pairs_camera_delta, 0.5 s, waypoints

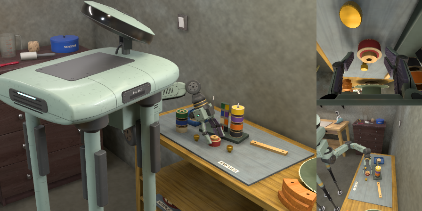R 250 143 1863, 38 92 2, 64 -29 71, 75. Base. Camera 866, 0 -93 -37

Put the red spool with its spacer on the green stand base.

position x=+1 y=+6 z=+1 rotation rx=+0.1 ry=-0.1 rz=+0.0 | base forward=+0 left=+0 turn_left=+0.0
